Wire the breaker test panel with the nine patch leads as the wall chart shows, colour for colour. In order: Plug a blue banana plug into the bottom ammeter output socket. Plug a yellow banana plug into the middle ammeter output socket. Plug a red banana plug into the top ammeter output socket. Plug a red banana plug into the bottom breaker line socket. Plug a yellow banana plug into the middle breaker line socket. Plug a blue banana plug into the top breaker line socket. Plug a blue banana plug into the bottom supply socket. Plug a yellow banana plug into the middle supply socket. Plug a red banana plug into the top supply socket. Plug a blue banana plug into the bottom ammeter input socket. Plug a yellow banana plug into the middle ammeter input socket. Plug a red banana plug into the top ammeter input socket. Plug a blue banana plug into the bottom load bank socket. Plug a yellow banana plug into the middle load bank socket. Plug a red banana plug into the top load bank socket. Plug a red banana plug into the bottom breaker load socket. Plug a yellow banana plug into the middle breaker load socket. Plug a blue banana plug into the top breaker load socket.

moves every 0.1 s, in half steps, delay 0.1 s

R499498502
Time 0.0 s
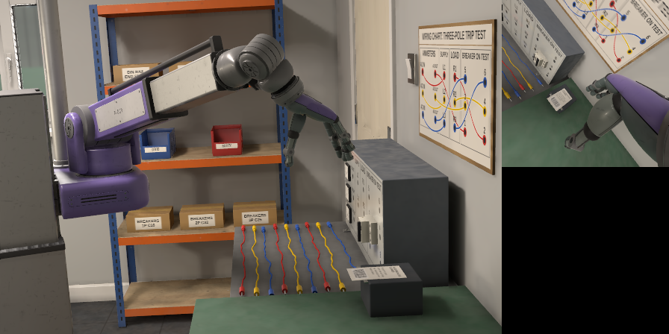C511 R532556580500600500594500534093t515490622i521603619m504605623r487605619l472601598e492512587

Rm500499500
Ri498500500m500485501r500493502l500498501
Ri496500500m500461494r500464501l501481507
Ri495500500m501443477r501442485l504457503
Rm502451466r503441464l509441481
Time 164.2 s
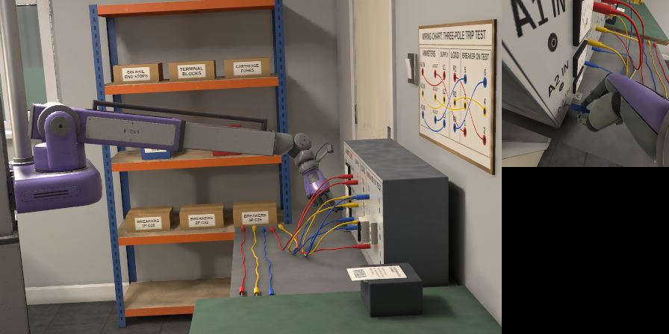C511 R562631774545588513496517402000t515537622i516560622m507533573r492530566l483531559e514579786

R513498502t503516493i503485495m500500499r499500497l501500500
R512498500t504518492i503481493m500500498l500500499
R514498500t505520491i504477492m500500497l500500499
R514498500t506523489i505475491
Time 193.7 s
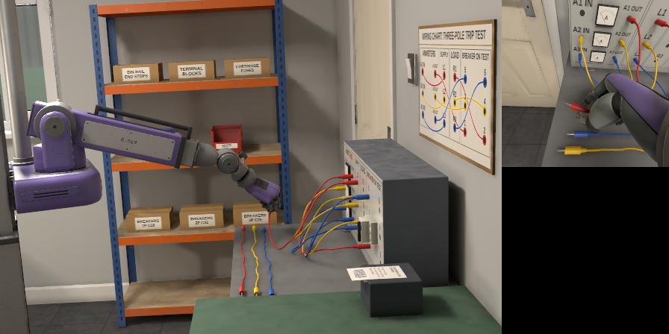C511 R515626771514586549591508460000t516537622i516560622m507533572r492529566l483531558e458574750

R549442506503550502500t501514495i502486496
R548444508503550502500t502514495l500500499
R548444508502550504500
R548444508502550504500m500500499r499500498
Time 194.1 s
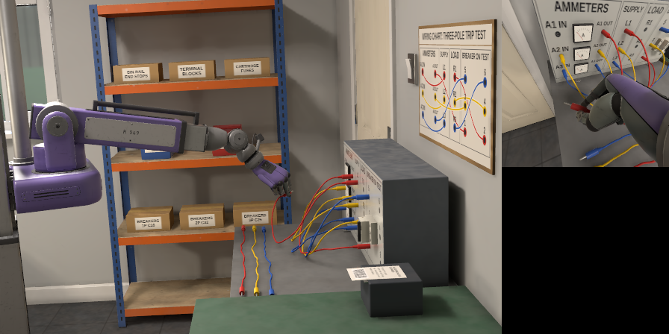C511 R525614773528585544572512431000t515537622i516559622m507533571r492529564l483531557e467564761

R549446506502550504500
R551450507502550504500
R553456506501548506500
R558462507501550506500
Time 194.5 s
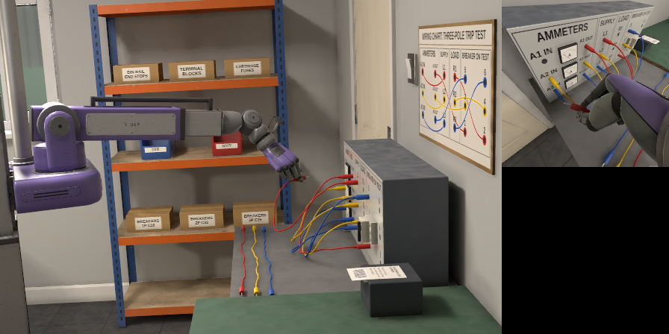C511 R536603774539586533543515411000t515537622i516559622m507533570r492529564l482531556e480555772

R562474505502548504500
R562482505502546504500
R553490504502538504500
R539494502501528503500
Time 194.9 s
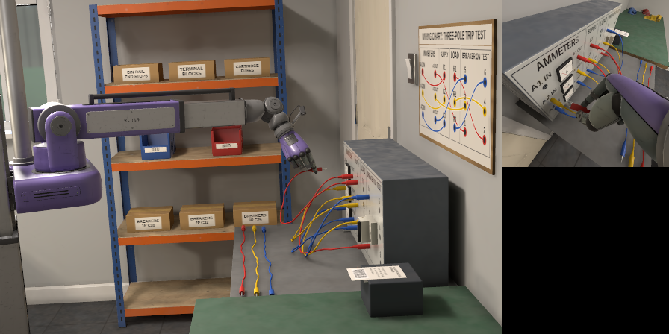C511 R549598774546587520510517402000t515537622i516559622m507533570r492529564l482531556e499551782

R521498497500516500500
R508498498t502512496i502488497
R501498498t501507497i501493498
R498498499500500500500t501506498i501495499m500500501l501500502
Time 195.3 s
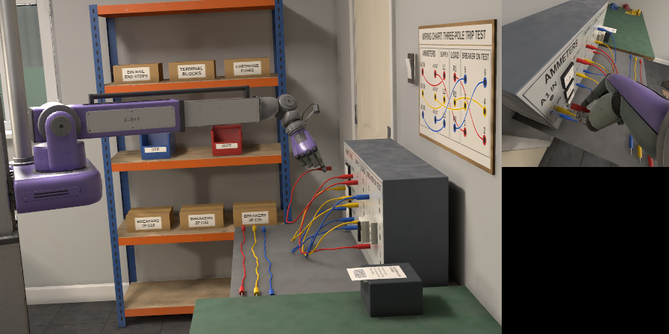C511 R553598775547587515500517401000t516536622i516559622m507533570r492529564l482531556e503551784

Rm500500502r500501500
Rm500500503r500501501l501500503
Rt501508497
hold
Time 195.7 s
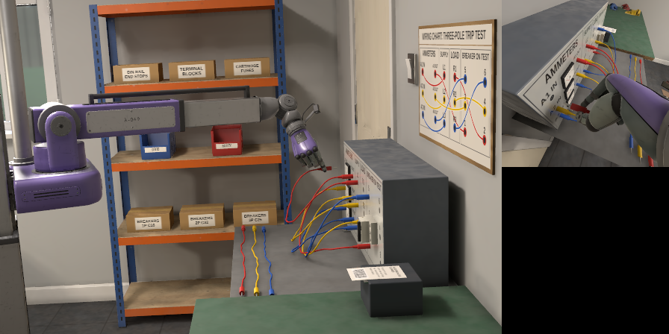C511 R553598775547587515500517401000t516535622i517559622m507533572r492530565l483531558e503551784

hold
R498496496
hold
hold
